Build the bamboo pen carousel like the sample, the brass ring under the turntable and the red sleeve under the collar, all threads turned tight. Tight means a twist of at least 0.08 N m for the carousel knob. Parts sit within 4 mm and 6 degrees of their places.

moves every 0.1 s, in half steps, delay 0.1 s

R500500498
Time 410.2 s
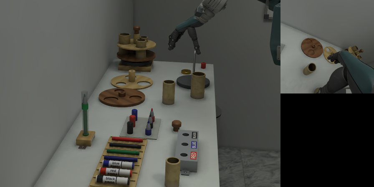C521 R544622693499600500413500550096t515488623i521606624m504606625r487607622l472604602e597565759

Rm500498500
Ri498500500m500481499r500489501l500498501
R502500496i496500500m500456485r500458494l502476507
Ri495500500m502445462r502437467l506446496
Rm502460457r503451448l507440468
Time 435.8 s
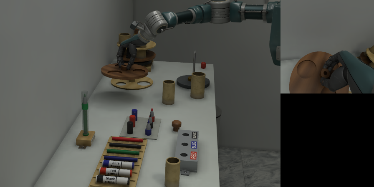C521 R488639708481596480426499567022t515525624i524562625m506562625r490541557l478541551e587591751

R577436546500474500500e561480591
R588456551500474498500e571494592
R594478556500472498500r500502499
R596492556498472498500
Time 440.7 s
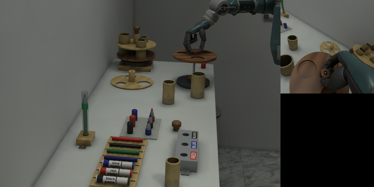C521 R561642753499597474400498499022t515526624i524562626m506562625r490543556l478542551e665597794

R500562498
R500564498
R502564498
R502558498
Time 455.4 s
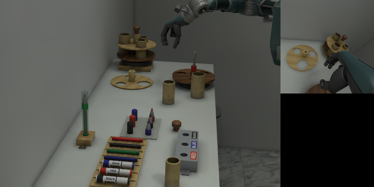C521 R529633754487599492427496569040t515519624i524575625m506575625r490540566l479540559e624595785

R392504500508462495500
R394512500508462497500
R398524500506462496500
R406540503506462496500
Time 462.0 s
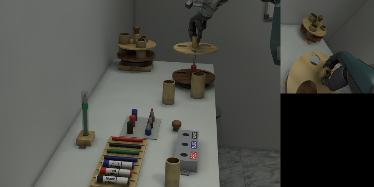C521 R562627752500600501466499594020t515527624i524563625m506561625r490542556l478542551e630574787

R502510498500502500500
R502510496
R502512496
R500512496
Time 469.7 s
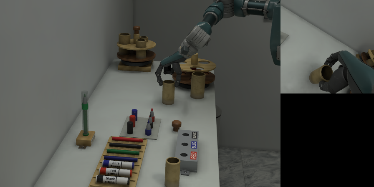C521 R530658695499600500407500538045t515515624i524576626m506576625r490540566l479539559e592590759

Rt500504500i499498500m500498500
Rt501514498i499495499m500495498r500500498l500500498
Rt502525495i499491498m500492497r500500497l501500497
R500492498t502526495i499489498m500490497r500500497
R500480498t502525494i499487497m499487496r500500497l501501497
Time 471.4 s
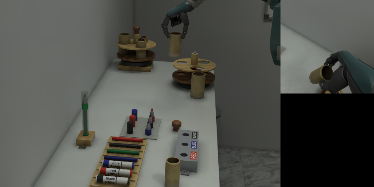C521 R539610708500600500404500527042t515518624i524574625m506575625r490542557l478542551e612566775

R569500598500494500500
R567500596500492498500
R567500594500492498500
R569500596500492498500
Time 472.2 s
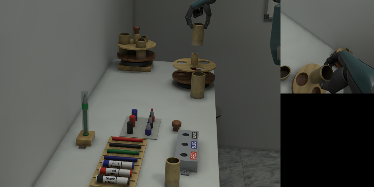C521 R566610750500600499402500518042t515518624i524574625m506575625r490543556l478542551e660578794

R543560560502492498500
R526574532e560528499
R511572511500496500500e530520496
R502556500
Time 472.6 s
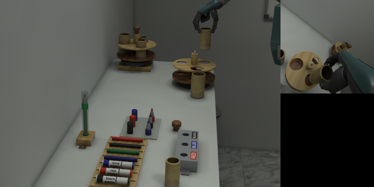C521 R573622761500600500401500514042t515518624i524574625m506575625r490543556l478542551e672584794

R500536498
R502514496502500500500
R502502496
hold
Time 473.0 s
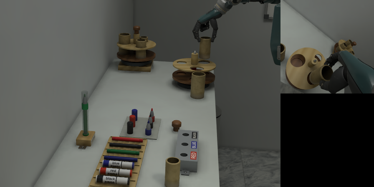C521 R574629761500600500401500512042t515518624i524574625m506575625r490543556l478542551e673585794

hold
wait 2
R500502498
R500506498
R500510498
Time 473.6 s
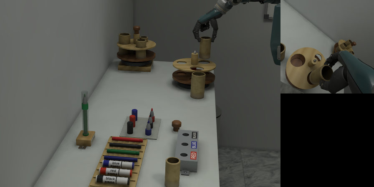C521 R573629761500600500401500512042t515518624i524574625m506575625r490543556l478542551e673586794

R498510498
R498510498
R498510498
R500512496
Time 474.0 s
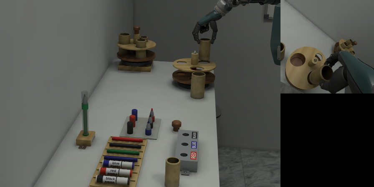C521 R573631762500600500401500512042t515518624i524574625m506575625r490543556l478542551e673586794

R500512496
R500512496
R500510498
R500510498
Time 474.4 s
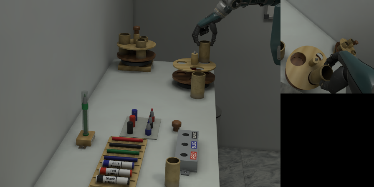C521 R573634762500600500401500512042t515518624i524574625m506575625r490543556l478542551e673587794

R500510496
R502512496
R502512496
R502512498
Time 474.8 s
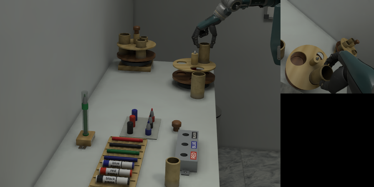C521 R573636762500600500401500512042t515518624i524574625m506575625r490543556l478542551e673588794

R500510496
R500510496
R500510496
R500512496
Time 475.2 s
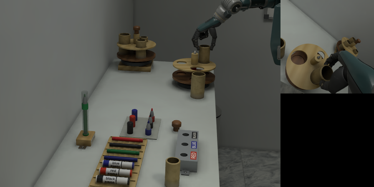C521 R573639761500600500401500512042t515518624i524574625m506575625r490543556l478542551e673589794

R500512498
R502512496
R502510496
R502510496
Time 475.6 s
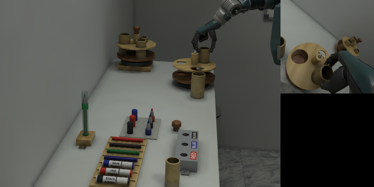C521 R573642761500600500401500512042t515518624i524574625m506575625r490543556l478542551e673590794

R500510498
R500512498
R500512496
R500510496
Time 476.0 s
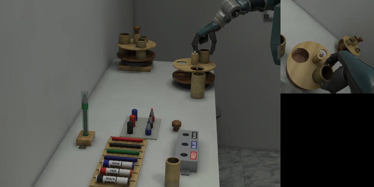C521 R573644762500600500401500512042t515518624i524574625m506575625r490543556l478542551e673590794

R500510496
R500510496
R502512496
R502510498
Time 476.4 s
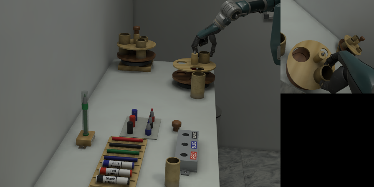C521 R573646761500600500401500512042t515518624i524574625m506575625r490543556l478542551e672591794

R500508498
R500506498
R500508496
R500508496
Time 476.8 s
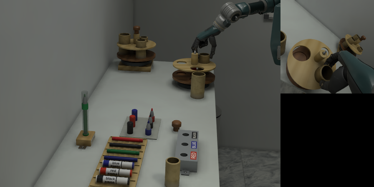C521 R573649761500600500401500512042t515518624i524574625m506575625r490543556l478542551e672592794

R500508496
hold
R500498498
hold
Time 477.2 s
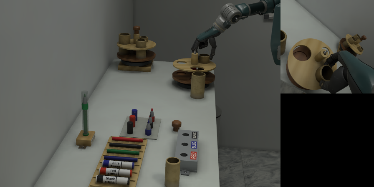C521 R573649761500600500401500512042t515518624i524574625m506575625r490543556l478542551e672592794

hold
R500500496
hold
Rt502523495i498489498m500489497
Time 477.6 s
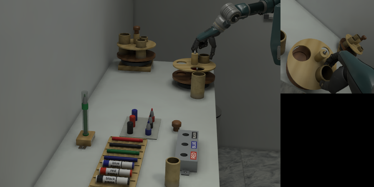C521 R573649761500600500401500512042t515518624i524574625m506575625r490543556l478542551e672592794

Rt501510499i499495500m500495499
R500498496t500499500i501500500m500501500
R502496496i500501500
Rt500499500i500502500m500502500
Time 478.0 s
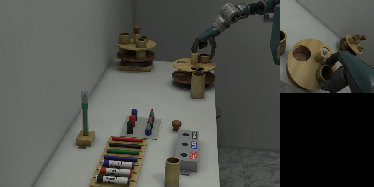C521 R573649761500600500401500512045t515515625i525575625m506576625r490543556l478542551e672592794

R500486498t500499500i500502500m500502500
R500474498t500497500i500504500m500504500
R500454496500498500500t500492500i500509500m500509500r500498503l501498502
R500436494500496500500t500490500i500512500m500511500l501497503
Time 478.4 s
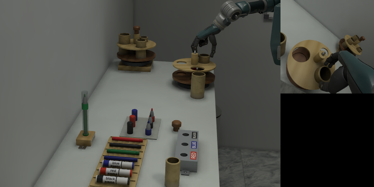C521 R573644761500600500401500512054t515512625i524580625m506581625r490543557l478541552e673591794

R496428478500492500500r500498507l500498505
R489432455500490500500i499504500r500500504
R482454424500488500500m501501500r500500503l500500502
R477478404500488500500r500500502l501500502
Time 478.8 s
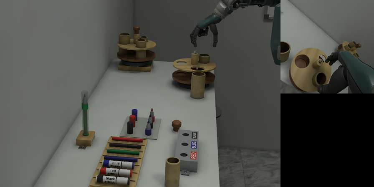C521 R571631754500600500400500506070t514504625i524589626m506589625r490541562l478539556e667587794

R476496392500488500500r500500502e420488502
R477500390500488500500r500500502l500500502
R477500390500490500500r500500502l500500502
R477500390500490500500
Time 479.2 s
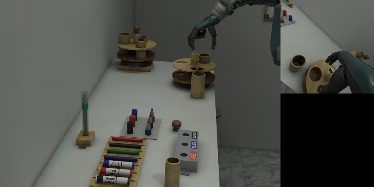C521 R567631732500600500400500498070t514504625i523589626m507589625r490541565l478539559e648585793

R478512400500488500500r500499501
R481530412500488500500
R489554441500490500500
R496568470500490502500
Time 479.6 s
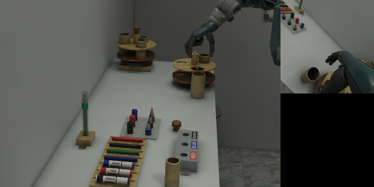C521 R563636715501600500401501490070t514504625i523589626m507589625r490540566l479539560e631588789

R501566490500492502500
R502554496
R500532496500498500500
R500514496
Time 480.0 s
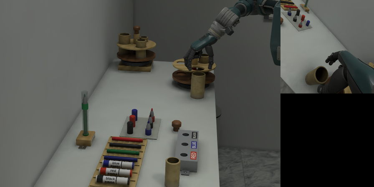C521 R563648714500600500401500486070t514504625i523589626m507589625r490540566l479539560e631595788

hold
hold
R498518500
R496538502
R498542500
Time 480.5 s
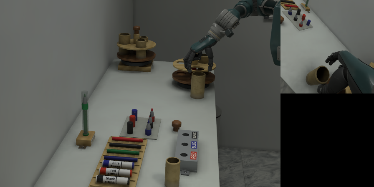C521 R562650714500600500401500486070t514504625i523589626m507589625r490540566l479539560e631597788

R500528500
R500514496
hold
R500500496
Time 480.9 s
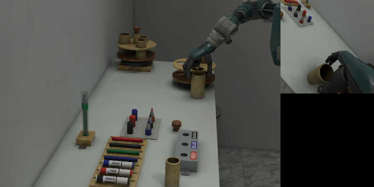C521 R562655714500600500401500486070t514504625i523589626m507589625r490540566l479539560e631599788

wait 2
Rt501504500i500496500m500495500
hold
Rt500504500i500496500m500495500
Rt500504500i500496500m500495500
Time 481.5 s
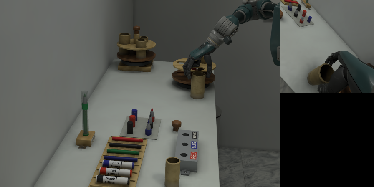C521 R562655714500600500401500486063t515507625i523586626m507585625r490540566l479539560e631599788

Rt500504500i500496500m500495500
Rt500504500i500496500m500495500
Rt500504500i500495500m500495500
Rt500499500i500495500m500499500
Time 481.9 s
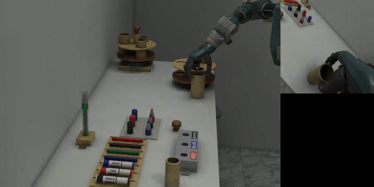C521 R562655714500600500401500486054t515511625i523581626m507580625r490540566l479539560e631599788

Ri500495500
Rt500506499i500498499m500497499
Rt501518498i500495499m500493498r500501498l500501498
Rt502526496i499491498m499489497r500500497l501500497
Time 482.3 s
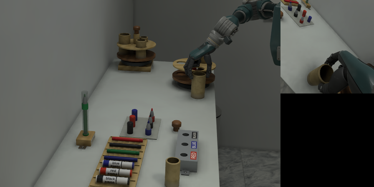C521 R562655714500600500401500486053t515511624i524578625m507578625r490540566l479539559e631599788

R500494498t502525496i499489498m499488497r500500497l501500497e502488502
R502482498t501525496i499487498m500486497r500500497l501501497
R500464498r500500497l501500498
R500444498r500500497l500500498
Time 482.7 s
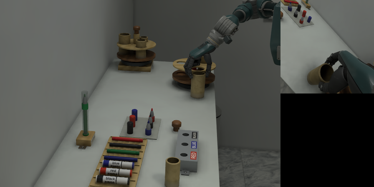C521 R562653714500600500401500486050t515513624i524578625m506577625r490540562l479540556e631597788

R500424500t501526495r500500497l500500498
R502410504
R503404514r500501497l500501498
R502406526
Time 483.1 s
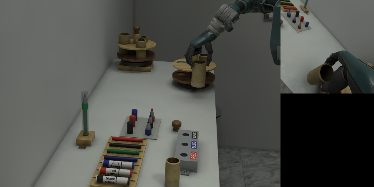C521 R562638715500600500401500486050t515513624i524578625m507577625r491540559l479540553e633587789

R504422548
R504448571r499501499l500501499
R506474581
R508494577
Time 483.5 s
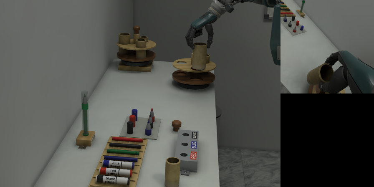C521 R563624727500600500401500486050t515513624i524578625m507577625r490541557l478541552e645582792

R505504559t502526495r500502499
R503514534
R501514514
R502508504
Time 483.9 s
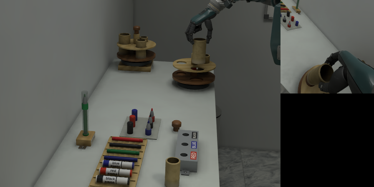C521 R564626738500600500401500486050t515513624i524578625m507577625r490543556l478542551e652584794

hold
hold
hold
R500500496
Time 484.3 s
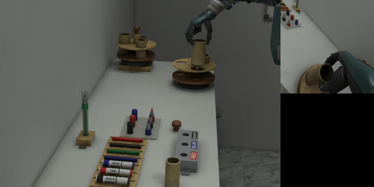C521 R564626738500600500401500486050t515513624i524578625m507577625r490543556l478542551e653585794

R500504496
R500508496
R500510496502500500500
R500512496
R500512496502500500500
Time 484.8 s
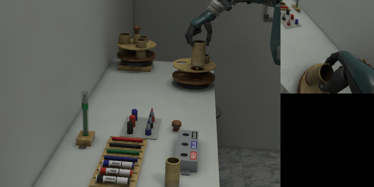C521 R564628738500600501401500486050t515513624i524578625m507577625r490543556l478542551e652585794

R498512496502500500500
R498510496
R500512496
R502512498
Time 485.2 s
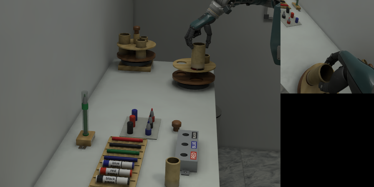C521 R563631738500600502401500486050t515513624i524578625m507577625r490543556l478542551e652586794

R502512498
R500510498
R500510496
R500510496502500500500
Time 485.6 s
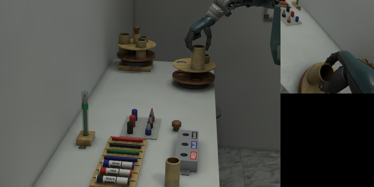C521 R563633738500600502401500486050t515513624i524578625m507577625r490543556l478542551e652588794

R500510496
R500512496
R500512498
R502512498
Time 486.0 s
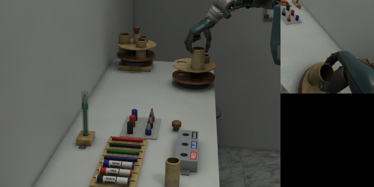C521 R563636738500600502401500486050t515513624i524578625m507577625r490543556l478542551e652589794

R500510498
R500510496
R500512496
R500512496
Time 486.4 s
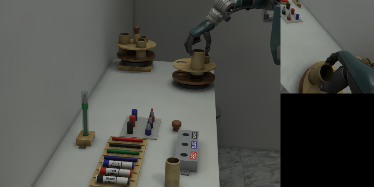C521 R563638738500600502401500486050t515513624i524578625m507577625r490543556l478542551e652590794

R500512496
R500510498
R500510498
R500510498
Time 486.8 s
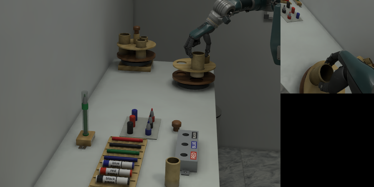C521 R563641738500600502401500486050t515513624i524578625m507577625r490543556l478542551e652591794

R500512496
R502512496
R502512496
R500510496
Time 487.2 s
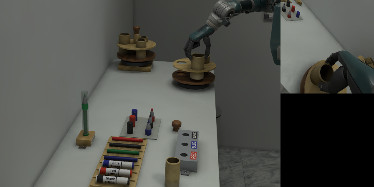C521 R563643738500600502401500486050t515513624i524578625m507577625r490543556l478542551e652592794

R500510498
R500508498
R502508498
R502508496
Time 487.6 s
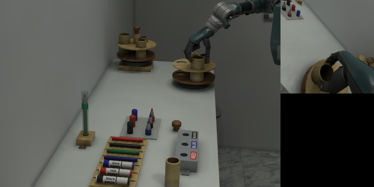C521 R563645738500600502401500486050t515513624i524578625m507577625r490543556l478542551e652593794

R500508496
R500508496
R500508498
R500500498
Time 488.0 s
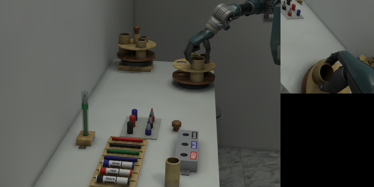C521 R563647738500600502401500486050t516513624i524578625m507577625r490543556l478542551e652594794

R500498498
hold
hold
hold
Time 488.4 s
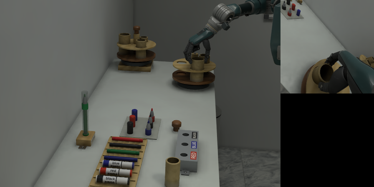C521 R563646738500600502401500486050t516513624i524578625m506577625r490543556l478542551e652594794

Rt501525496m499488497
Rt500512499i499494500m500494499
R500498498t500499500i500501500m501500500
R500496498m500501500
R500494498t500499500i500502500m500502500
R500486496t500499500i500502500m500502500
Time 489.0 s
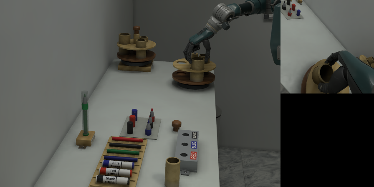C521 R563646738500600502401500486054t516510624i524580625m507579625r490543556l478542551e652594794

R500476496t500497500i500503500m500503500
R500460496t500493500i500508500m500509500r500499502l500499503
R502446496t500495500m500508500r500498506
R500440498t500498500r500499504l501497504
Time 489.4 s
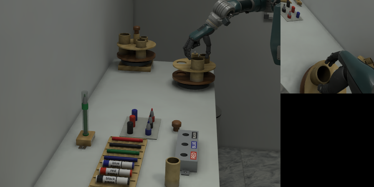C521 R563639738500600502401500486067t516505624i524587625m507587625r490542558l478541553e651591794

R500448498r500497504l501499504
R500468498r500498504l501499504
hold
Rr500500502l500500502
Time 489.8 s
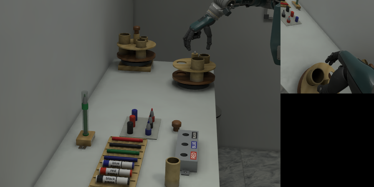C521 R563632738500600502401500486068t516505624i524588625m507588625r490539564l479539558e651588794

Rr500500502
Rl500500501
Rr500501501 B499502502
B495509507
B489519514
B483530523
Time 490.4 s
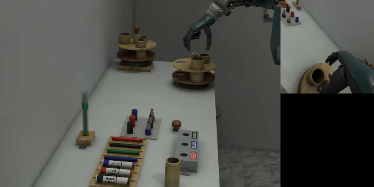C521 R562632736500600502401500485068t516505624i524588625m507588625r490540566l479539559e649588790

R501496488 B477539530
B472547536
B468552541
B465557545
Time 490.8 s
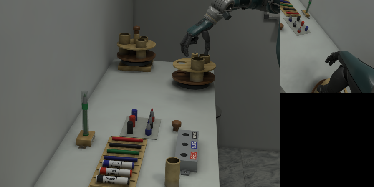C521 R557632708500600502403500476068t516505624i524588625m507588625r490540566l479539559e637588768

B463559548
B462561548
B463560548
B465558546
